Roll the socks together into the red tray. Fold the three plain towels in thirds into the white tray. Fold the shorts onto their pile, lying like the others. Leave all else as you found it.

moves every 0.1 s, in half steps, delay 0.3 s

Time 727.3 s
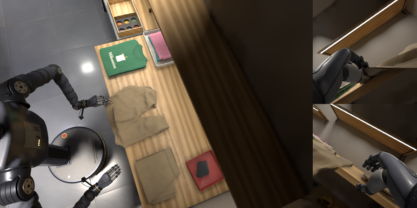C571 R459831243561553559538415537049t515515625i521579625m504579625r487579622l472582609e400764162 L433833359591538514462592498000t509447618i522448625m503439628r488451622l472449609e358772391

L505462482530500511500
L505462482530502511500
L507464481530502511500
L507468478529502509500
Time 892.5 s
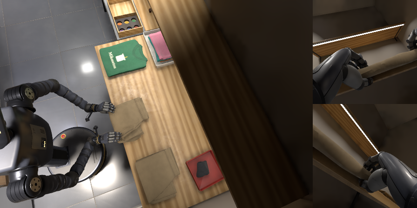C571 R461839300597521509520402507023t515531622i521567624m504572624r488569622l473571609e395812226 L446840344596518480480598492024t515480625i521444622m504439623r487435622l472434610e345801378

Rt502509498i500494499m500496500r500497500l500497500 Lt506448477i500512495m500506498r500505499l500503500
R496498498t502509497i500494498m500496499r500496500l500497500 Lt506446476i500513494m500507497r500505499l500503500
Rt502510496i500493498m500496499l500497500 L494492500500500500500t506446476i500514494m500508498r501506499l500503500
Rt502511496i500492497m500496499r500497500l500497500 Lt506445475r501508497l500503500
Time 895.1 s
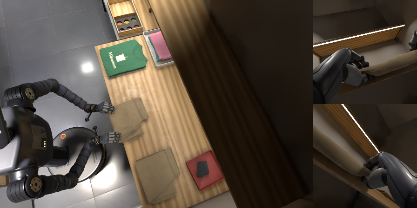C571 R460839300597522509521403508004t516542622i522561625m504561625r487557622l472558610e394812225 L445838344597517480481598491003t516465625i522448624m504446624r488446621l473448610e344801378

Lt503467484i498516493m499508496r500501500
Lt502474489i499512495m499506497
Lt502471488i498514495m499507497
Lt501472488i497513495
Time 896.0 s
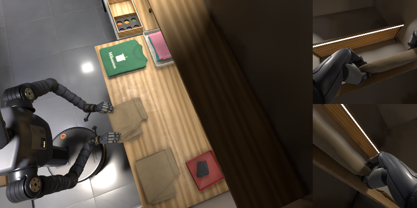C571 R460839300597522509521403508004t516542622i522561626m504561625r487556622l472558610e394812225 L443839344596518480480598492003t516464625i520446625m504445625r488447621l473449610e343800379

R503500500 Lt506457475i501523489m501512494r501504499
R503502500 Ll500501500
Lr501504498
Li499523488
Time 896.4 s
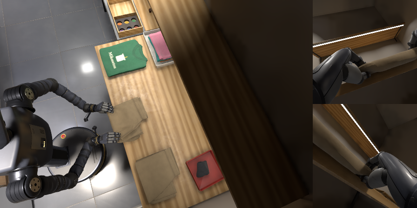C571 R460839300597522509521403508004t516542622i522561626m504561625r487556622l472558610e394812225 L443839344596518480480598492003t516463625i520445626m505445625r487447621l473449610e343800379

hold
hold
L499502498
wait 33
R503490500500500503500 L501492502498500504500
R504478502498500504500 L503480500498500507500
R507462502498500507500 L507464502497500508500
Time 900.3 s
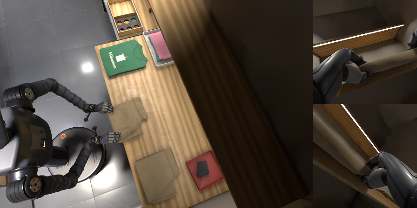C571 R460839300597522509521403508004t516542622i522561626m504561625r487556622l472558610e394812225 L443839344596518480480598493002t517463625i521445625m505445625r488447621l473450610e343800379

R508450503497500508500 L508450503495500510500t503463481i498520491m499510495r500502499
R512440505496500511500 L510440505495500512500t502471487i498516494m499508497r500501500
R515436505495500512500 L512436505495500512500t501476490i499513495m499507497r500500501
R518436505495498510500 L517436507495500510500t502471487i499516493m501508496r500501500
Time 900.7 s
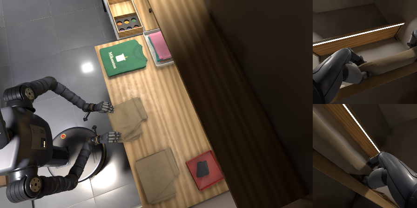C571 R461835300596525509525403509004t516542622i522561626m504560625r487555622l472558610e394812222 L444835344595522480476597491002t517463625i521445625m505445625r488448620l473450610e341798382

R521440506497498508500 L519440507497498508500t503467485i500518492m501509496r500502499
R526442509497498508500 L524442509498498507500t503463481i498520491m501510495r500503498
R528442510497498508500 L525442507497498508500t503459478i496521490m500511494r500504499
R530442511498496507500 L528442510497498508500t503456475i494522489m501513494r501503499
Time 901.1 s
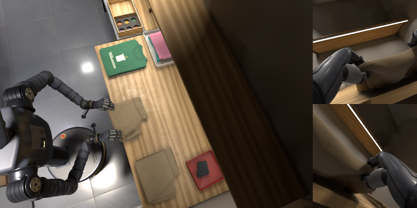C571 R464822301594534508533406512004t516542622i522560625m504560625r487555622l472558610e395812216 L447822345593529479468594487003t517463625i522445626m504445625r488448621l473450610e337791389

R533442511498496507500e528492505 L528442510495498507500i498524488m501512494r501503499
R533444511497498508500 L528442510497498505500t505457475r501503499
R535444512495498507500 L529444509498498507500
R535442512497498505500 L528444510497496508500
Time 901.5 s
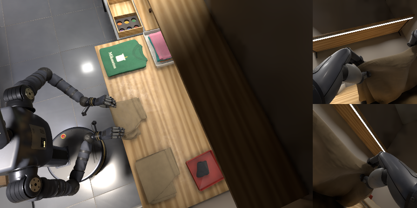C571 R469811303592539509538409515004t516542622i522560625m504560625r487555622l472558610e399811216 L452811347592534480463591485002t517463625i521445626m503446625r488450620l473450610e337787393

R532442509498498507500t502515494i499487496m500495498 L525442510497496508500
R529442509498496507500t501513495i499488496m500496498 L522440507498496507500
R528442508498496507500l500499500e535484512 L521442506497496505500
R528440508497494505500t501514494m500495498 L520442504497496505500
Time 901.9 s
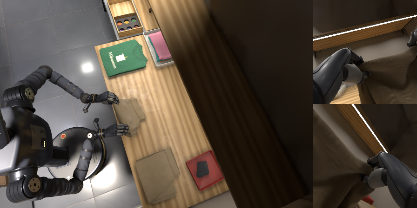C571 R477799306589545509542411518004t516542622i522560625m504560625r487555622l472558610e404809219 L458799349590539480458589482002t517463625i520445626m504446625r488450620l473450610e338785395

R528440508497494505500 L520442504497494505500
R528440508497494505500 L518440503497494505500
R527440506497494505500 L518440503497494505500
R525440505497494505500 L518440503497494505500e537470518
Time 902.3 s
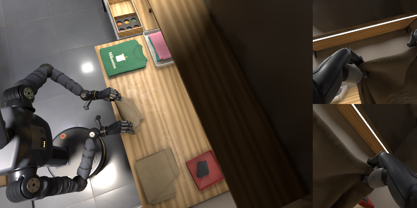C571 R484786308586550511547414522003t516541623i522560626m504560625r487555622l472557610e411806222 L464786351588543482454586478002t517463625i520445626m504446625r488450620l473450610e342783397

R527440503497494505500 L517440501497494505500e539470517
R527440503497494505500 L517440501497494505500e539472514
R525440505497494505500t502516493i499487495e547464512 L516440500497494505500
R522444504498496504500t501514495i499488496e554456504 L513442499497496505500
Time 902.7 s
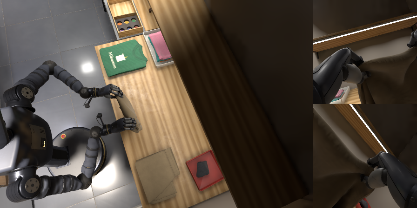C571 R490773310583554513550417526003t516541622i522560626m504560625r487555622l472557610e419802226 L468773352587547485451583474002t517463625i520445626m504446625r488450620l473450610e349777401

R520450501498496504500t501516493i499487495e553452496 L511448498497496505500
R516462500498496504500t501515494i499488496r500499500e537464497 L509462498
R510472499t502519492i498486495m500494498e521478500 L506474498498498501500
R503484500t502517493m500495498 L502486499
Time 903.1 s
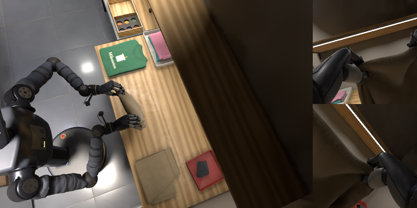C571 R495761311580557515552420530003t516541623i522560626m504560625r487555622l472557610e429794228 L471761352586550487449580470002t517463625i520445626m504446625r488450620l473450610e357772403

R500494500t501515495i499488496l500499500
Rt501515494
Ri500487496r500499500
hold
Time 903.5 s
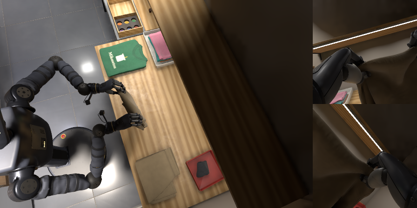C571 R497755312579559516553421532003t516541623i521560626m504559625r487555622l472557610e435788228 L473755352585552488448579468002t517463625i520445626m504446625r488450620l473450610e361769404

hold
Rm501495498l500499500
hold
hold
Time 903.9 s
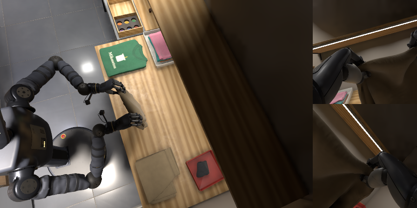C571 R497755312579559516553421532003t516541623i522560626m503559625r487554622l472556610e435788228 L473755352585551488448579468002t517463625i520445626m504446625r488450620l473450610e361769404

hold
hold
hold
hold
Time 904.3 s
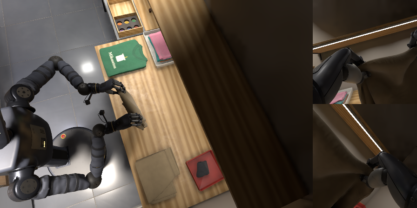C571 R497755312579559516553421532003t516541623i522560626m504559625r487554622l472555610e435788228 L473755352585551488448579468002t517463625i520445626m504446625r488450620l473450610e361769404

hold
hold
hold
hold
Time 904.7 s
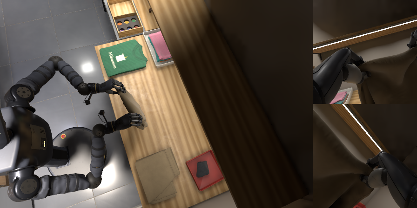C571 R497755312579559516553421532003t516541623i522560626m504559625r487554622l472555610e435788228 L473755352585551488448579468002t517463625i520445626m504446625r488450620l473450610e361769404

hold
hold
hold
hold
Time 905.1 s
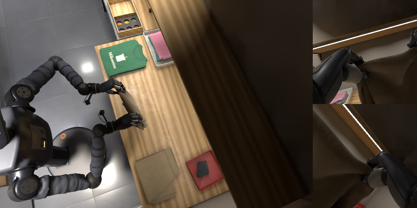C571 R497755312579559516553421532003t516541623i522560626m504559625r487554622l472555610e435788228 L473755352585551488448579468002t517463625i520445626m504446625r488450620l473450610e361769404

hold
hold
hold
hold
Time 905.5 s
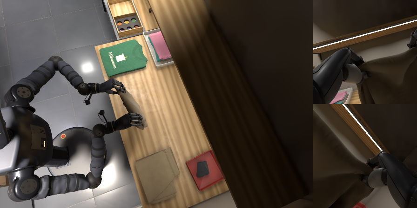C571 R497755312579559516553421532003t516541623i522560626m504559625r487554622l472555610e435788228 L473755352585551488448579468002t517463625i520445626m504446625r488450620l473450610e361769404

hold
B504500495
B511500483
B520499468
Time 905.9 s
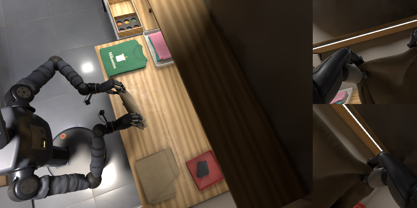C571 R497755312579559516553421532003t516541623i522560626m504559625r487554622l472555610e435788228 L473755352585551488448579468002t517463625i520445626m504446625r488450620l473450610e361769404

R507504496 L507502496 B528499455
B536498446
R505502496 B542498437
B546497430
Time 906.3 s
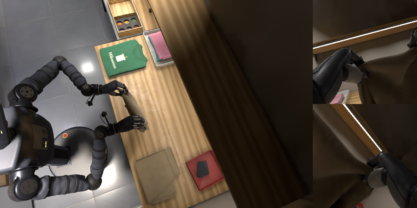C571 R502754305580559512554421529003t516541623i522560626m504559625r487554622l472555610e437788225 L480754347585551484447579471002t517463625i520445626m504446625r488450620l473450610e372769404

R502500496 B548497426
B548497426
R499498496 L499498496 B547497428
B544497432
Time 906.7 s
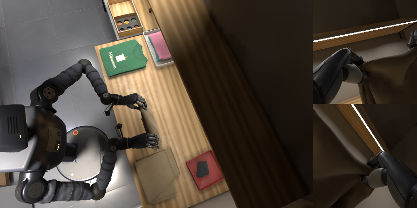C571 R521755283581559500558421520003t516541623i522560626m504559625r487554622l472555610e443788211 L505755327581551471442579479002t517462625i520445626m504446625r488450620l473450610e413769399

B539497440
R496498501 B532498452
B525499464
R494496505 L494496505 B516499477
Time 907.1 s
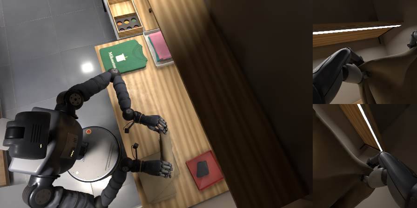C571 R541755242578559480561421505003t516541623i522559626m504559625r487554622l472555610e447788194 L536755289571552452439579494002t517462625i520445626m504446625r488451620l473450610e459769384

R495496507 L495496507 B507499489
R495496507 L495496507
hold
hold
